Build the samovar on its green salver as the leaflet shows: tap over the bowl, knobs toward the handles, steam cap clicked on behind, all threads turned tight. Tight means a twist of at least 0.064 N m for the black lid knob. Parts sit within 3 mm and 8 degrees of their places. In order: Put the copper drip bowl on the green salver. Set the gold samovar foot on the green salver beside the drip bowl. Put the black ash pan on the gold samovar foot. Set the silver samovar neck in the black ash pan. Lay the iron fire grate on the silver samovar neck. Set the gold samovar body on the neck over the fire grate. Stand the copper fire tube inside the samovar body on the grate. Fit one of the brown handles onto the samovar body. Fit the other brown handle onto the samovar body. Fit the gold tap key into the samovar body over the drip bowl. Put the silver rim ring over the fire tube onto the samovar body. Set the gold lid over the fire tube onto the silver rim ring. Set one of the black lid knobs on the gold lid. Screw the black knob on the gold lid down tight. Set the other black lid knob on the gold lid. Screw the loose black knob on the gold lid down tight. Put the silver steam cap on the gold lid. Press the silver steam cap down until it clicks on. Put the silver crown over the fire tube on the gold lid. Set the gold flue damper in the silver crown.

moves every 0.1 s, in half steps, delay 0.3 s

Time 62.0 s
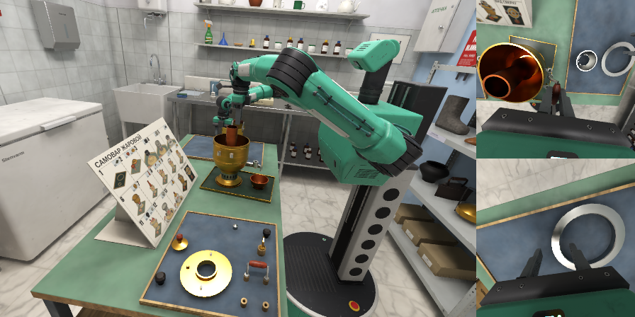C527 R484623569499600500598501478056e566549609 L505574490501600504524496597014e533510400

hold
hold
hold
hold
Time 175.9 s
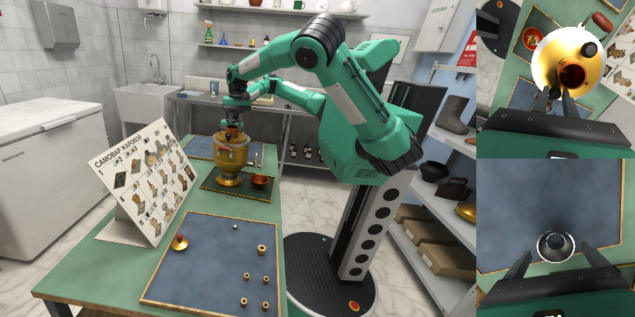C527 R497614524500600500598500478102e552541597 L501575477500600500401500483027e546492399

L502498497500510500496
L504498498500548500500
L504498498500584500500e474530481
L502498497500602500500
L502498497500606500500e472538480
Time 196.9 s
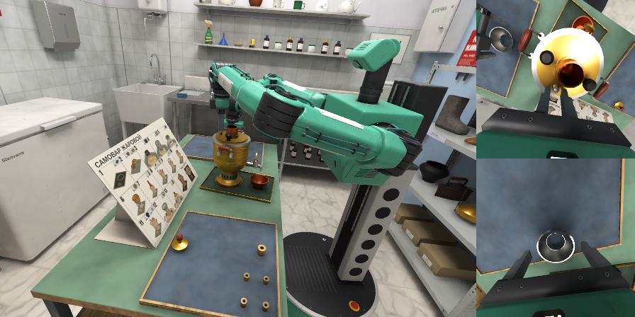C527 R497614524500600500598500478102e553541597 L486574468501600501514501401024e525532384

L501510498
L501512498
L501512498
hold
hold
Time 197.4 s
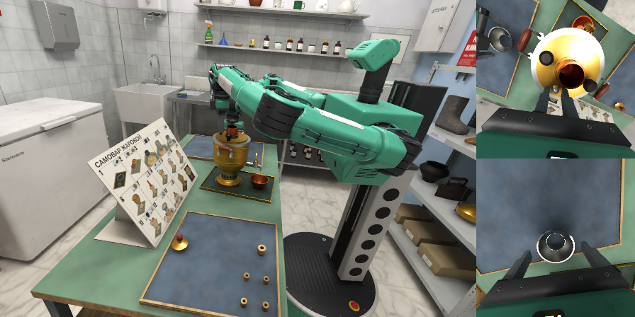C527 R497614524500600500598500478102e553541597 L486575468501600501514500401024e525533384

hold
L503500500500500500476
hold
hold
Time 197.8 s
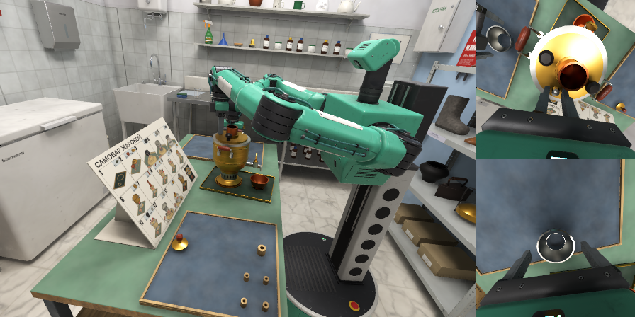C527 R497614524500600500598500478102e553541597 L486577468501600501514500401024e525534383

hold
hold
L502498497
L504496498
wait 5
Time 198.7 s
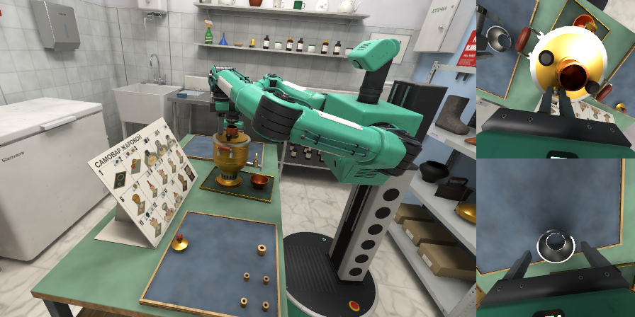C527 R497614524500600500598500478102e553541597 L486577468501600501514500401014e525534383

R501512498
R501526498 L501498498
R502530497
R502524497 L501500498
R503514500
R503504500
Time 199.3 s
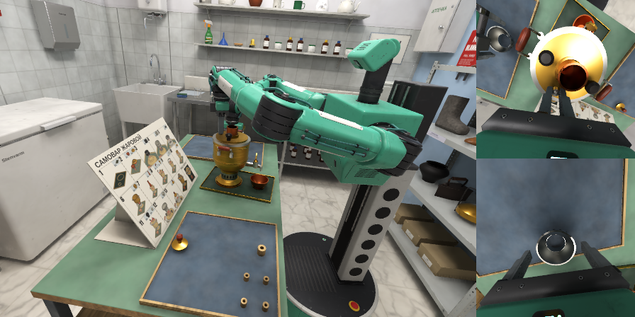C527 R497617524500600500598500478102e552543597 L486576468501600501514501401014e525534384

hold
hold
hold
hold
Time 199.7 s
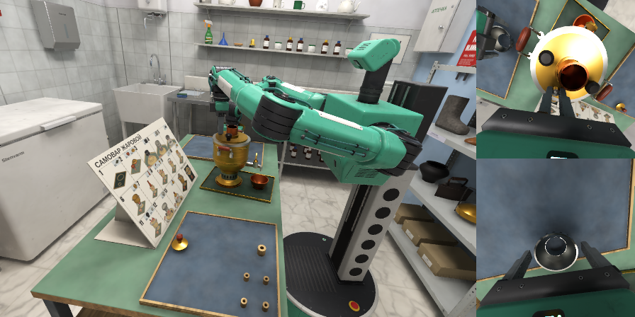C527 R497620524500600500598500478102e552544597 L486577468502600501514500401014e525534384

R501498496 L502500497
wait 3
R502496497500500500460 L502502497500500500520
R502496497500500500460
R501498498502500501460
R501498498502500501490
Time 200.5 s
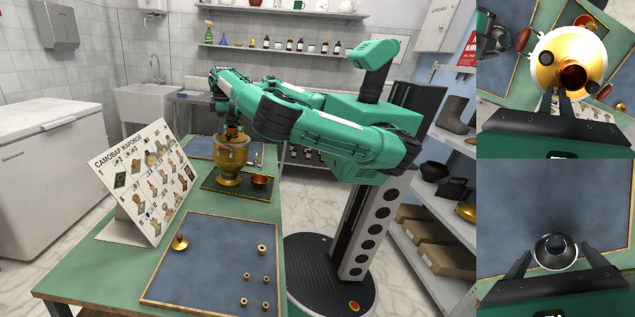C527 R497620524500600500598500478102e551544597 L486577468501600501514501401014e525534384

R501488498500500500490 L504486498
R500472500500500500490 L502468497
R500448500 L499454477500498500500
R504424498 L493450445500494500500e515474469
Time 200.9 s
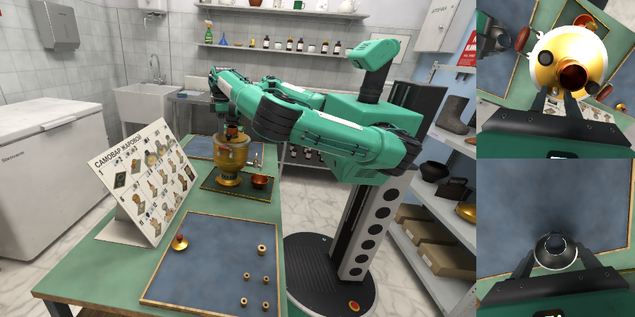C527 R497620524500600500598500478083e551544596 L486577468502600501514500401034e525534383

R502410497 L486466413502490501500
R502406497e508462496 L483500394500488503500
R501408496e507458493 L480528384499486502500
R501404496 L476536382500486500500
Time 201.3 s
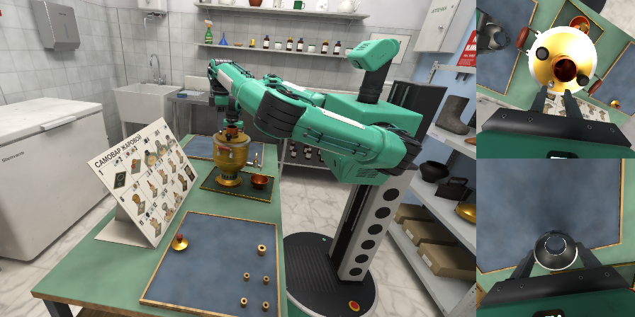C527 R497611524500600500598500478083e553541597 L485569463502600501516500401034e526530380

R503400490 L478534380500486500500
R502398477 L479536379500486500500e529530425
R503402458 L479534379499486502500e532524432
R502410442 L479536379499486502500e533524437
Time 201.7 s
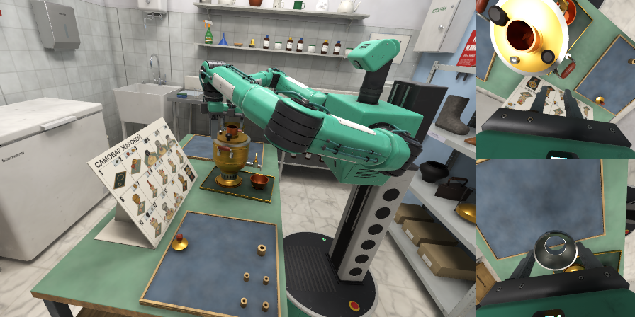C527 R497591523500600500598500478083e555532596 L480573440501600501526501403034e531533363

R504422426 L479536379500486500500e535524441
R505432415500502500500 L478536380500486500500
R505438405 L478534383499488502500
R505440397e468458415 L479532389499488502500
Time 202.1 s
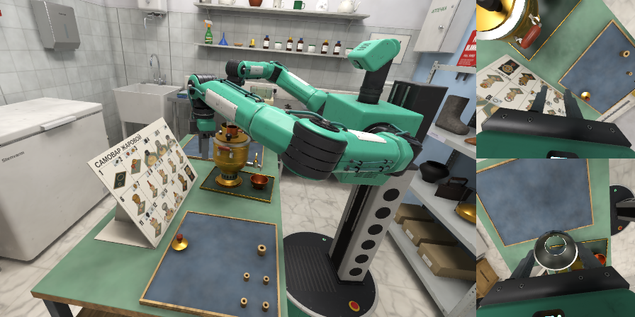C527 R497571516500600500598500478083e553523590 L475580415500600501535501406034e538539347

R506440393e469458409 L482534401499488502500
R506440393e473462404 L485542411499490502500
R504448399e476468406 L488554425499492502500
R503458406499502502500 L488566437498492499500
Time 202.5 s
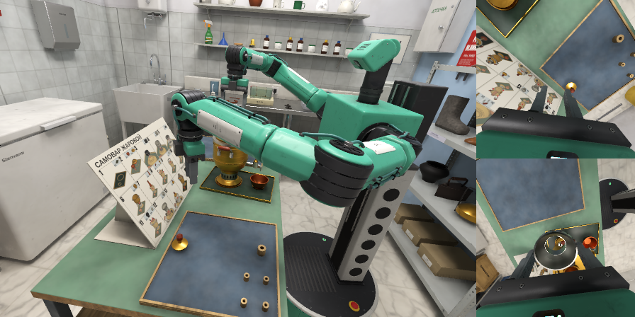C527 R497558496500600500597500477083e546514574 L469588390500600501544501410034e546544336

R504486422 L492574457498494499500
R505526442 L495580472499496502500e501530496
R503546465 L499570487
R503540485 L501548498
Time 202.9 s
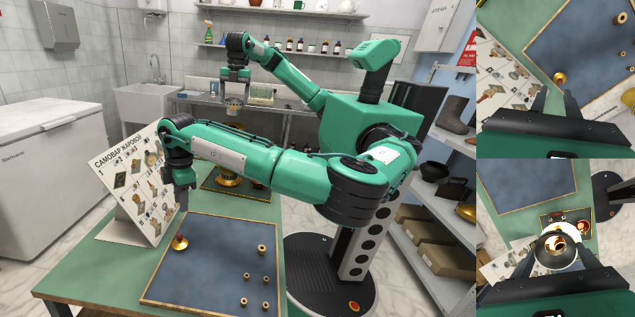C527 R498547474500600500597500477083e541506555 L466600373500600501550501413034e549550331

R503524500 L502524501
hold
R503500502 L502498501
hold
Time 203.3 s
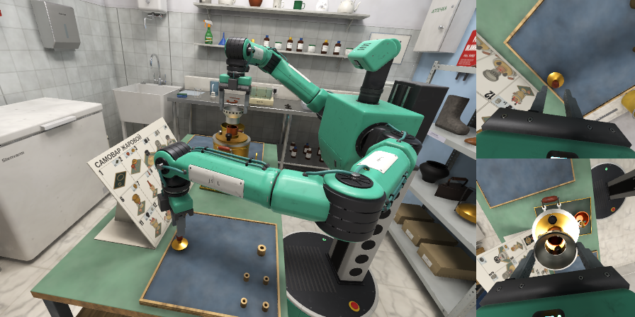C527 R498554464499600500597501476083e538508548 L464615369499600501552501414034e550555329

hold
hold
R502496504
R503498507 L503496507
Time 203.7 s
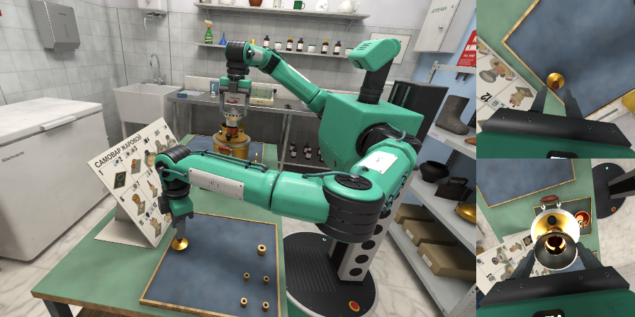C527 R498555464499600500597501476083e537509549 L464616369499600500552501414034e550556329

R503498507 L503494507
R503498507
hold
hold
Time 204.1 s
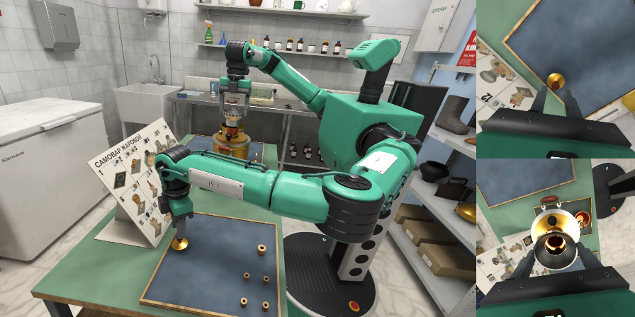C527 R498555465499600500597501476083e537509549 L464616369499600501552501414034e550556329

hold
R502500501 L503500502
R503504500 L503504502
R503506500 L503508502
R502508501501500498500 L503508502
R502508501 L503508502
